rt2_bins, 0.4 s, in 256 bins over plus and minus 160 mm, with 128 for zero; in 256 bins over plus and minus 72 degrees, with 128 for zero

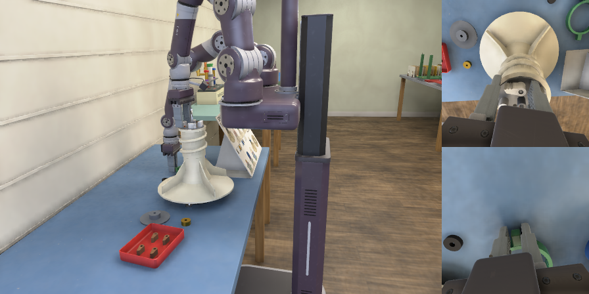R 467 -171 20, 1 0 -100, 4 -100 0, 20. L 306 49 287, 0 0 -100, -19 -98 0, 43. Base. Camera -159 1135 548, 28 -92 -29, -96 -28 -4

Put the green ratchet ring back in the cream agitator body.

0 128 127 133 128 128 128 255 128 128 132 128 128 128 141 128 128 128
